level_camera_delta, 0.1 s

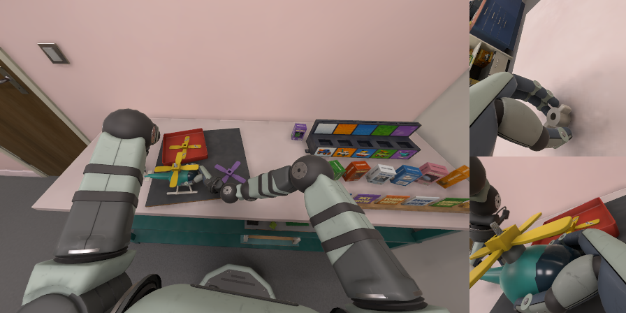R -196 518 348, -98 18 -6, -6 0 100, 66, tips 13 0 104, 18 77 106, 3 80 106, -11 76 102. L -428 574 401, 0 100 1, 83 -1 56, 25, tips 13 -17 105, 20 -56 105, 5 -52 105, -9 -34 55. Base. Head 8 49. Camera 591, 0 76 65, 100 0 0

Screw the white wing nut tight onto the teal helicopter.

R500500500500500500485t502531497i499483500m500491500r501496500 L500500500500500500477t500489500i500504500m500503500r500500499 B500500500
